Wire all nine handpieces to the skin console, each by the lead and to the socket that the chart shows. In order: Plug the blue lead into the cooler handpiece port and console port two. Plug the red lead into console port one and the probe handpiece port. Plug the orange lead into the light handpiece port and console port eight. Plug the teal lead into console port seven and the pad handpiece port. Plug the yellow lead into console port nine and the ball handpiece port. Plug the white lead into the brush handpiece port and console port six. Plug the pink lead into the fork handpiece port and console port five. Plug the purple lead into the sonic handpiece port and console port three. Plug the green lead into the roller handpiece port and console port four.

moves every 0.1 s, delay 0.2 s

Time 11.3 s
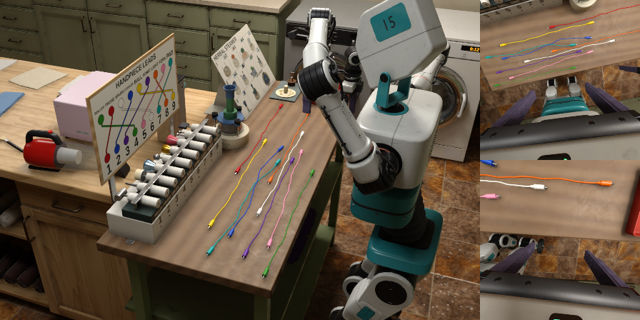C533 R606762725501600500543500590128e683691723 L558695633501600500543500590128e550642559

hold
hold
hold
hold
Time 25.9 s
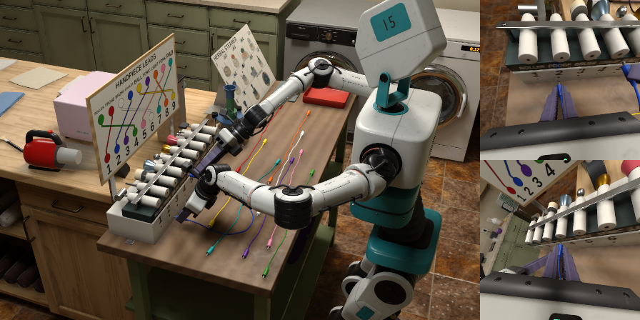C533 R464746608427560466526569567011e569691679 L454768581453582532535484592011e531696501

hold
R496498501 L497499501500501501500
R493497502500499500500 L494499502501501501500
R493498502 L493499503
R493499502 L494499503
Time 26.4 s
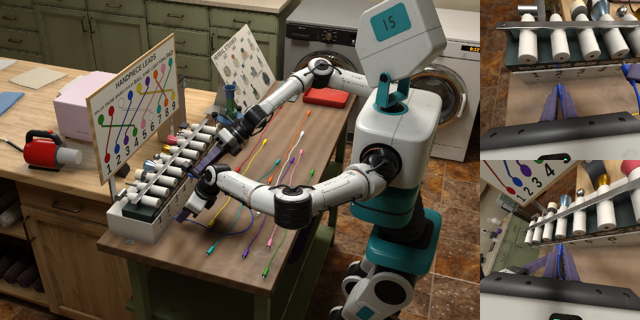C533 R464746608427560466526569567011e568692679 L454768581452582532536485592011e531696501

R493499503 L494499502
R493499503 L493499502
R492499505 L492499502500500501500
R490499506 L490498503
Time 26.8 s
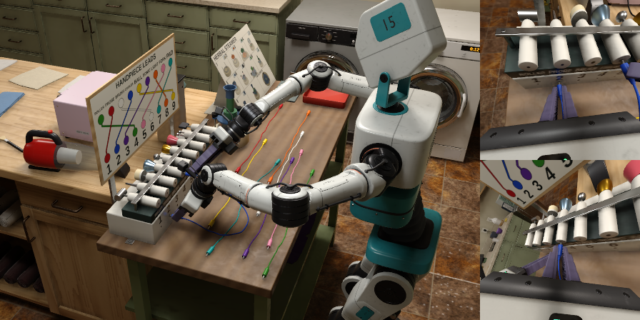C533 R461746609428560465525569567011e568693678 L451768582453582533537484592011e529696503

R488498507 L488498504
R487498508 L486498504
hold
R489499506 L488498503
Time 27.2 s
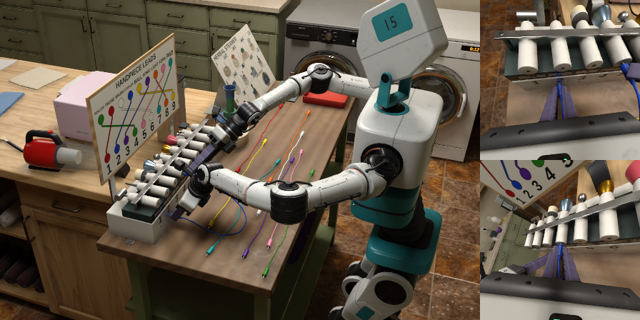C533 R460746609429561464526569568011e567696677 L450767583454583533537484592011e528696505

R495499503 L493499502
R500500500e502490501 L497500501
R501500500 L498501501
L498500501
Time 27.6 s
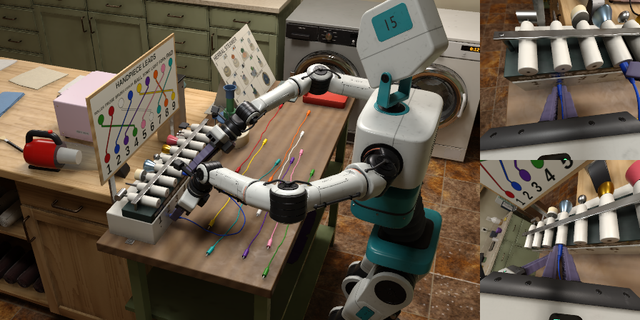C533 R459746610429560465526569567011e567696677 L450767583454583533537484592011e528696505

hold
hold
L499500500501499502500
L500500500501499503500
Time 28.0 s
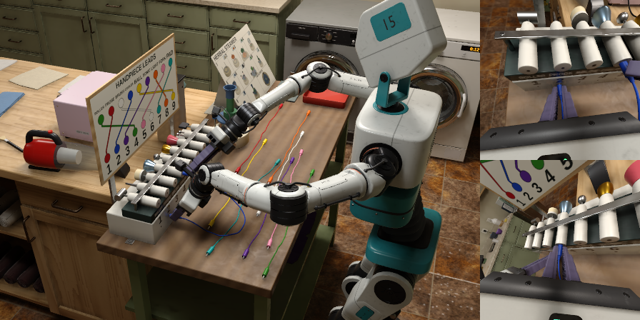C533 R459746610428560466525570567011e567694677 L450768583453582533537484592011e529696504

L497499501500499502500
R501500501 L493498502
L490498503
L489498503
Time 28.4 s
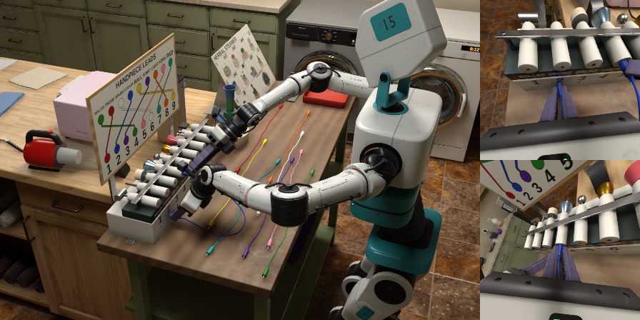C533 R459746610428560466525569567011e567694677 L449768583451581533536484592011e529696504

hold
hold
L496499500
L501500499
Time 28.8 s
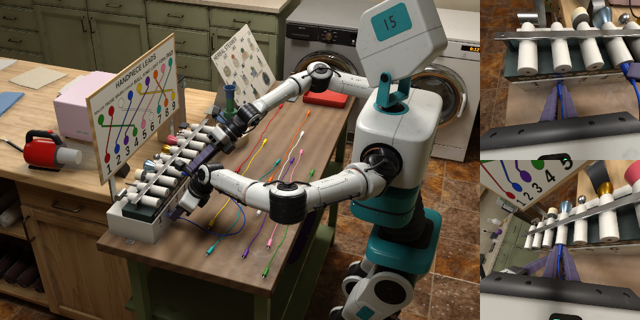C533 R459746610427560466525570567011e567694677 L449768583452582533536484592011e528696505

L502500499
hold
hold
R501500501500500499510 L501500500500500500510
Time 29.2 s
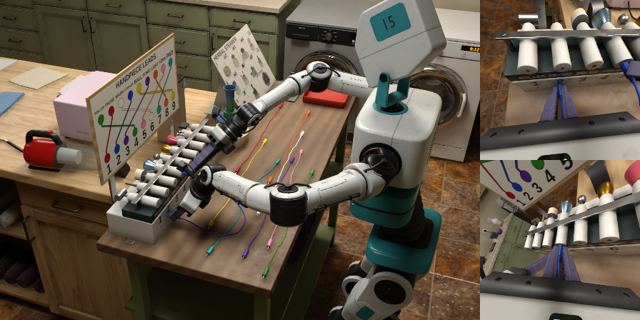C533 R459746610428560465525570567011e567694677 L449768583450580533536485592011e529696504

hold
hold
hold
hold
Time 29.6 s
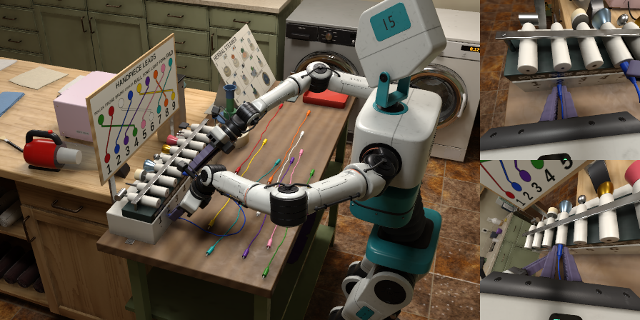C533 R459746610428560465525570567021e567694677 L449768583450580533536485592011e529696504

hold
R504498502500500500503 L504494497500500500503
R512492506 L510485493
R519487514501501500500 L517474491
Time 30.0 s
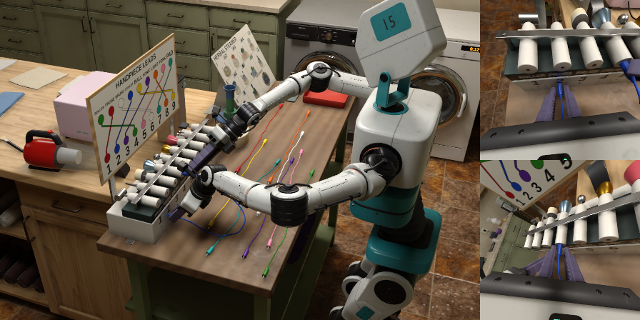C533 R459746610428560465526569567024e567694677 L449768583450580533536485592024e529696504

R524487524501503499500 L523466491
R525490532502506496500 L524465497500498499500
R524495538504509494500 L523469509500495499500
R523498541505511493500 L520476515499491498500
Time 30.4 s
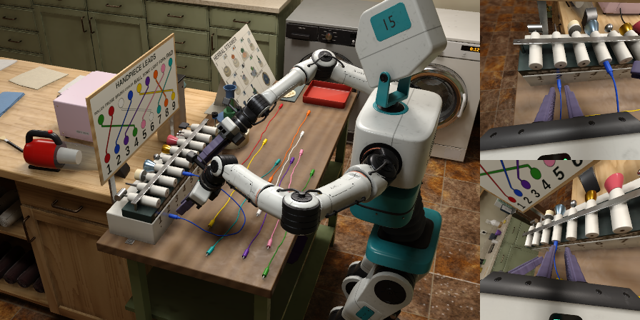C533 R468741618427561469529568567024e572686686 L457755579449580533535484592024e535696497

R522499542505511493500e517479514 L515483512498486498500
R523499543505511493500 L511488508498484498500e490481517
R524499542506511493500 L511489507499483498500e490480519
R524498541506511493500 L512490507499483498500e490481520
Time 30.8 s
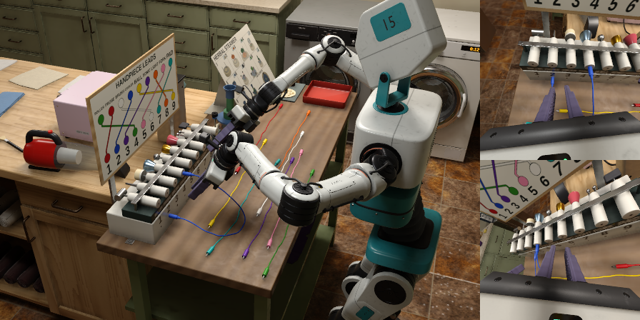C533 R479739636430570485545560566024e580677694 L465745584446581523519485597024e534691499

R524498541505511493500 L513491507499483498500
R524497541505510493500 L514491508499483498500
R525497541505510493500 L516492508499483498500
R525497541505511494500 L517492509499483498500
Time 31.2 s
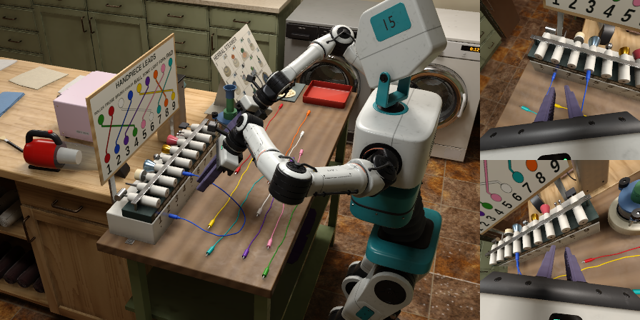C533 R490738654436577501561550561024e587670700 L471741587444583507493486599024e530683508

R526497540505511494500 L518492509499483497500
R524496535504509494500 L518493511499485497500
R519495528503506496500e515492508 L516493514499488498500
R512496519502503498500e512494505 L512495512499492499500
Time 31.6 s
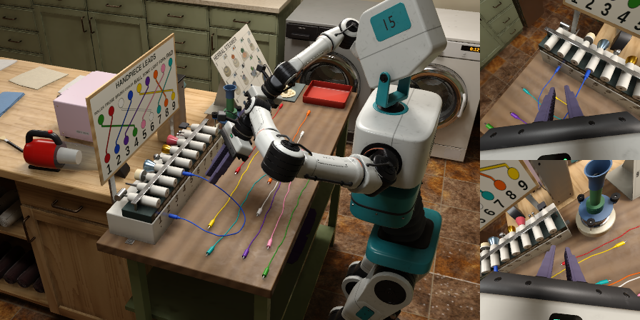C533 R501737672444581516574540553024e595666706 L479737591448585492467489594024e526676521

R505498508
R501500501
hold
L500500500
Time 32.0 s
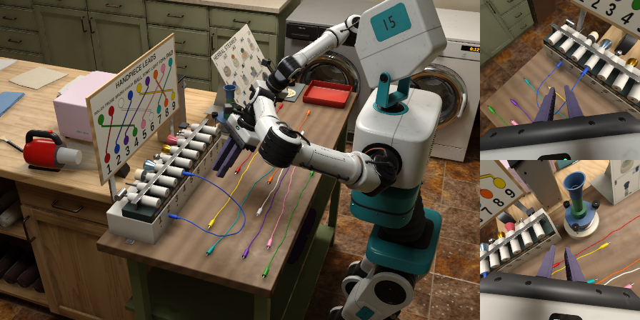C533 R506735678447582520577537551024e601664709 L483736595450585486458490590024e524672530

B499500495
B499500481
R501500501 L500500501 B500500464
B501500450
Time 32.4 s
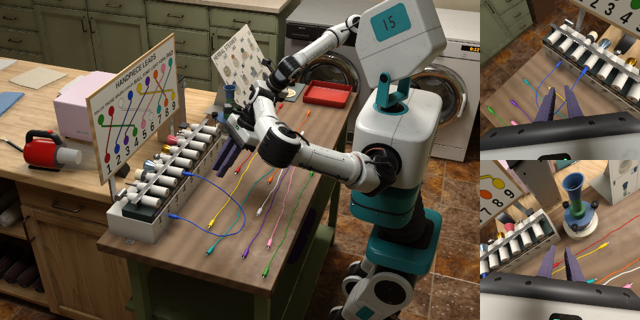C533 R507735680447583521578537550024e601664708 L483736596450585487459490591024e524672530

L500500502 B500500446
B500500450
B500500463
B500500481
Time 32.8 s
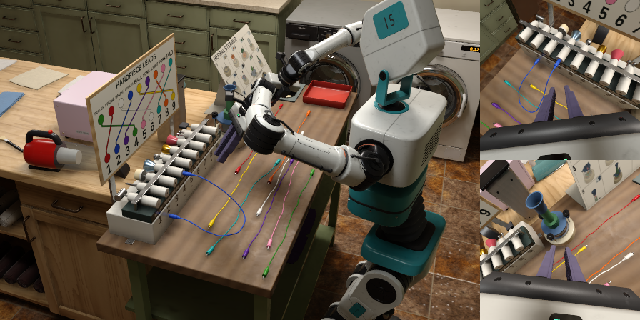C533 R520735697451583528585537538024e617664711 L484736618448585494473490596024e516672545

hold
R499500498 L500500498
R499500499
hold
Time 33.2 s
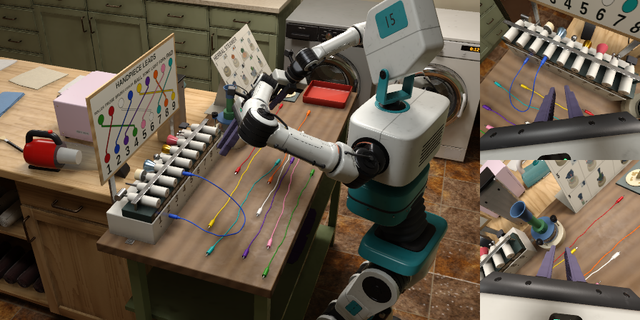C533 R526735703453582531587537534024e625664712 L485736626448585497478490597024e512672554

hold
hold
hold
R500503512500501499500 L501502510500498500500
R500506526501503498500 L502505519500495499500
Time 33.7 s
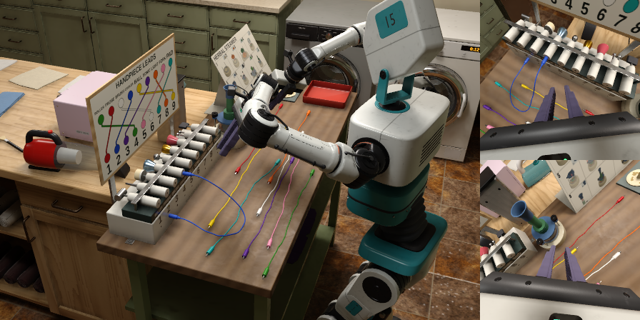C533 R525735702453582531587537534024e624664712 L485735625448585497478490597024e512672553

R504511540502506496500 L504508523499490499500
R508512547503509494500 L506509522498486499500
R510512549503510494500 L508509522499484499500
R511513549503510494500 L509510522499484499500
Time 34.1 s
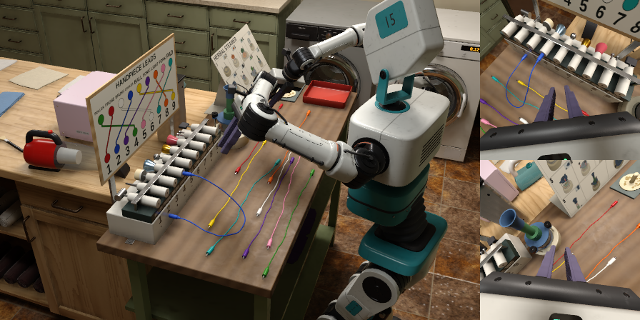C533 R526738713457584534589534530024e625667714 L486737632449586492470491595024e512671563

R512513549504510493500e493507501 L510511522499485498500
R513513549504511493500e491507499 L510512522499485498500
R513513548504511493500e490511501 L511512523499485499500
R514514548504511493500e489520505 L512513523499485499500
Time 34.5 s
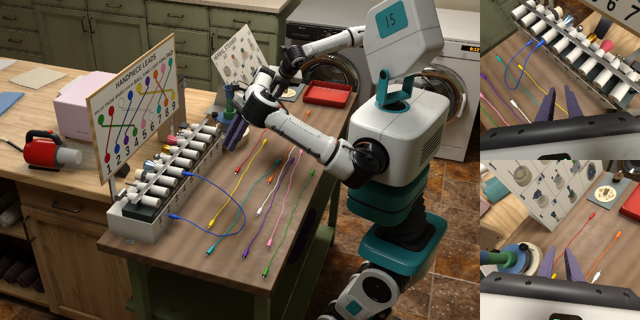C533 R531744735472586544596523517024e623671715 L491742642455587478447494585024e515673582

R515514547504511493500e488521504 L513515524499484499500
R516515546504511493500e486521502 L513518523499484499500
R517516545505511493500e484525502 L512521522499485499500
R517519542505511493500e482526499 L511523520499486499500
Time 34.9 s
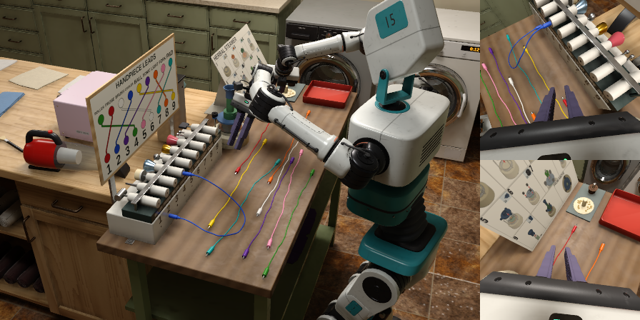C533 R538750756490585551599511501024e618678717 L496748652464587466428498569024e521680600

R514521535503509494500e484525497 L506525515499491499500
R508520527502505497500 L500523509500495500500
R503514516502502499500 L498516503
R501508507 L498509500
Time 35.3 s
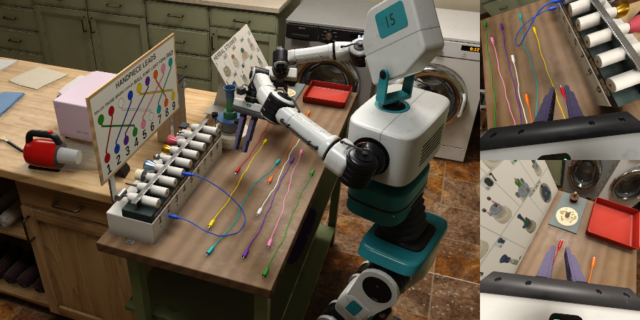C533 R545759775508583555599501485024e611689716 L501758660474587457415501553024e530692615

R500504503 L499505499
R500503502
L500501499
hold
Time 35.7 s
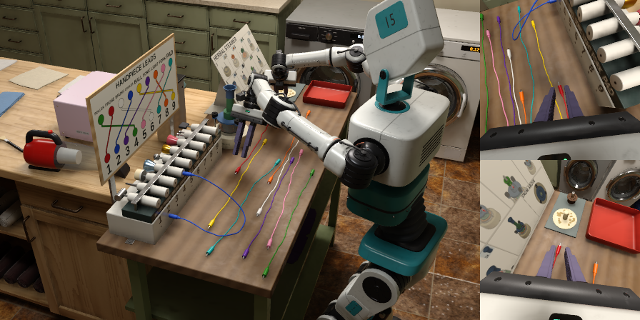C533 R546763779510582557599500483024e609694716 L500763661474587457414500551024e531695617

hold
hold
R500508505 L498509497
R500517509500501500500 L496518495
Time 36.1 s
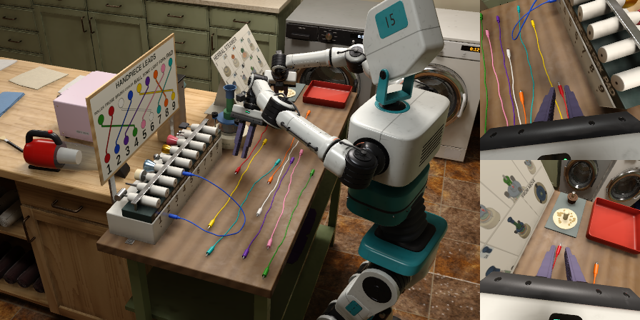C533 R546763779510582557599500483024e609694716 L500764661474587457414500552024e530695616

R499523507 L496523496
R499523504500501500500 L498523498
R500519502 L499519498
R500514501 L499513499
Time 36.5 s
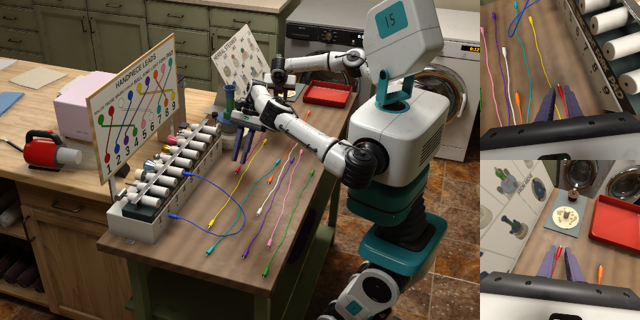C533 R546770782510582556598500482024e607699716 L499770659474587457414500552024e528698615

R500507500 L500507500
hold
L500500500
R500500500500500500476 L500500500500500500476
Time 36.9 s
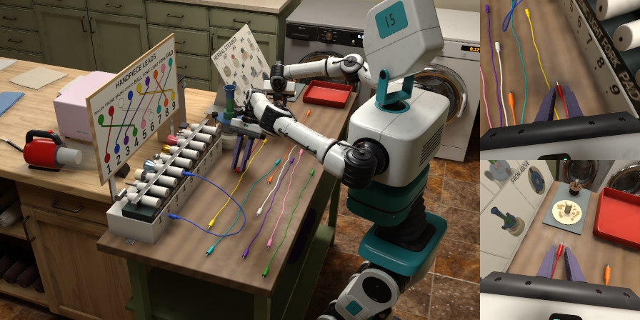C533 R546776783511582556598500481024e606703715 L499776659474587457414500552024e528701615

hold
hold
hold
hold
hold
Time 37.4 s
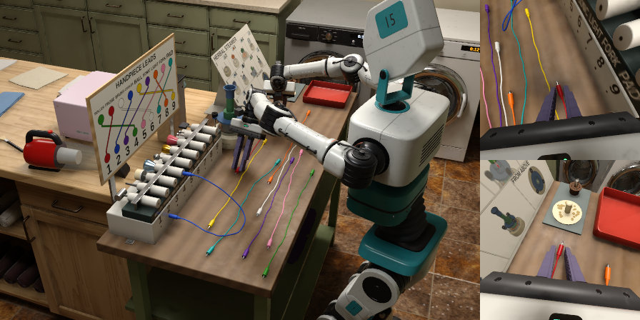C533 R546776783511582556598500482014e606703715 L499776659474587457414500552011e528701616

hold
hold
R500487496 L501487499
R500473489499499501500 L501473497500502501500
R496465478498496504500 L496466494502508501500
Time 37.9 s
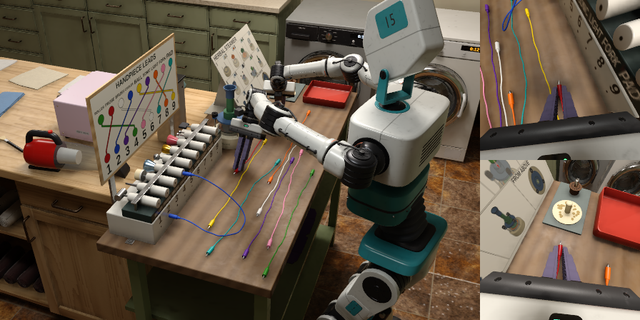C533 R546776782511582556598500482011e606703715 L499776659474587457414500552011e528701616

R490465467497492507500 L492465492503513500500
R486468459497491508500 L489468490503516499500
R486472454496490509500 L489472490503517500500
R487475452496490509500 L490475488503517500500
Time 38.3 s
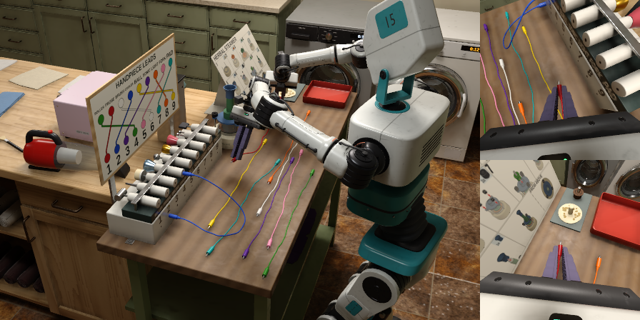C533 R543761771499583555599507490011e614690719 L496761656467588464423497564011e523690608

R487477451495490509500e519480502 L492477487503517500500
R488479450495490509500 L492479487503517500500
R489480449496491509500 L494481486503517500500e492483464
R489481448496491509500 L496482486503517501500
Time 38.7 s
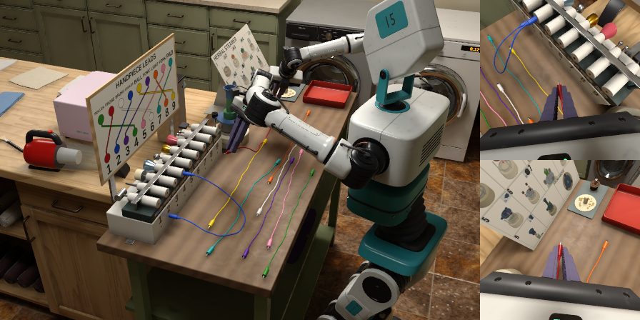C533 R537750750479585549598521505011e624680721 L492750651459589479443493582011e517679593

R490481448496491509500 L497482486503517500500
R491482448496491508500 L498483485503517500500
R492483449497491508500 L499484485503517500500
R496486455498493506500e502489495 L501485483503513500500
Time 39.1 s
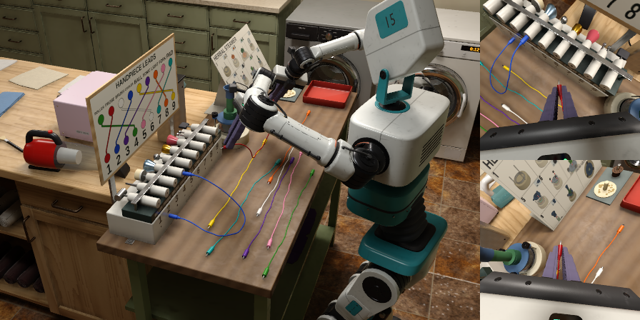C533 R532741727461583541592535516011e630675721 L490742645455589496467488594011e513673575

R500489464498496504500 L502488481502509500500
R501494480 L502493488500505500500
R500498495499499500500
R500501501
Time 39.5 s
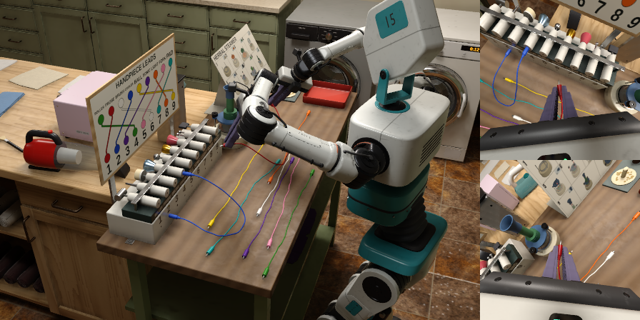C533 R531735708451580535587543523011e631670719 L491736637455589508485484598011e511673558

R500501501
hold
B500500505
B500500517
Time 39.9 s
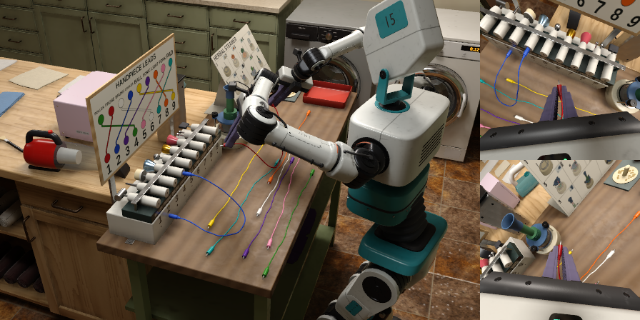C533 R531735708451580534587543523011e631670719 L491736637455589507485485598011e512672558

B500500533
R499500498 L499500498 B500500548
B500500559
L500500498 B500500565
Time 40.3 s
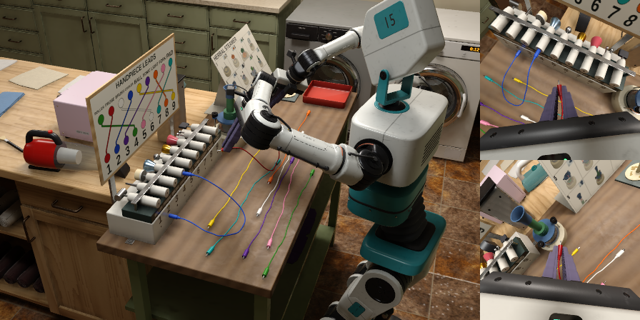C533 R523735701449580530585543530011e624670719 L488736627455589504478485596011e514672552

B500500566
L500500500 B500500563
B500500555
B500500544
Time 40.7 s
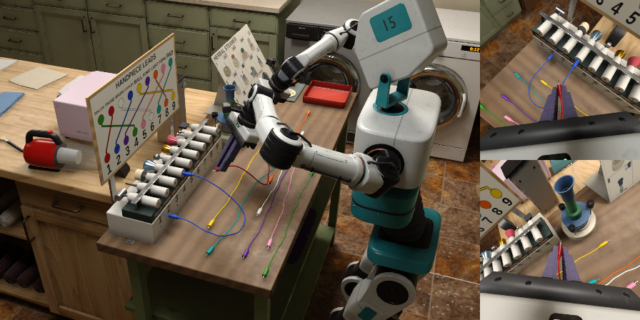C533 R505735678444581519578543546011e601670715 L486736598455589495460485590011e525673530

B500500530
R500500501 L500500502 B500500514
R500500502
hold
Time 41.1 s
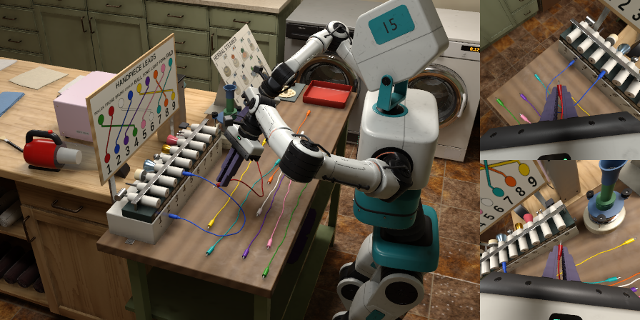C533 R496735662442580513572543555011e585670710 L487736581456589490449484585011e536673516

hold
hold
hold
hold
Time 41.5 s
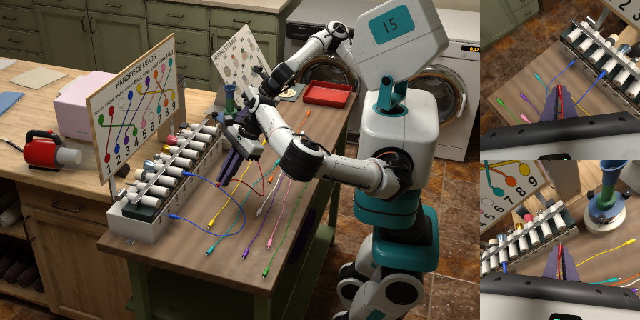C533 R496735663442580512571543555011e585670711 L487736582456589489449485585011e536672516

R495503490499499501500 L493503493500503500500
R489506477498498502500 L485507486501507501500
R483507465497495503500 L480510486503512501500
R479506459496493505500 L478510489503516502500
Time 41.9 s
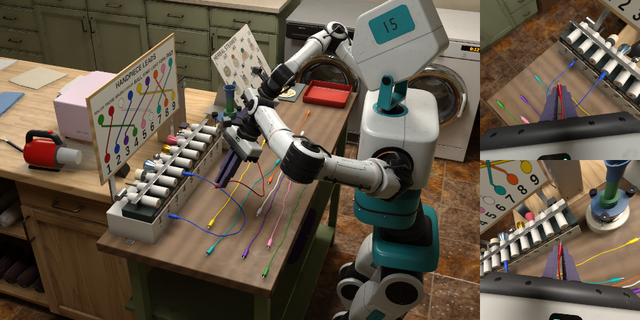C533 R495736660441580511571545555011e583671710 L485737580455589491452485586011e536673515

R479505456495492507500 L479509491503518502500
R479505455494492507500e482507481 L480508492503518502500
R478504454494492507500 L481509491504517502500
R478504454494492507500 L483509491504517502500
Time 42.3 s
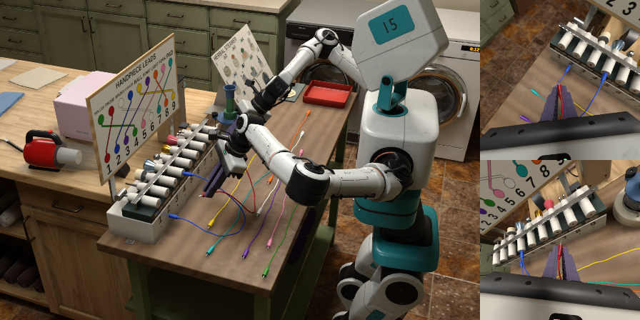C533 R486739642435576500561553559011e575674702 L475741575453588507475480595011e539681504

R479504454494492507500 L485509492503518502500
R480503454494491507500 L486509493503518503500
R480503454494491506500 L487510492503518502500
R480503454494492506500 L488510492503518502500
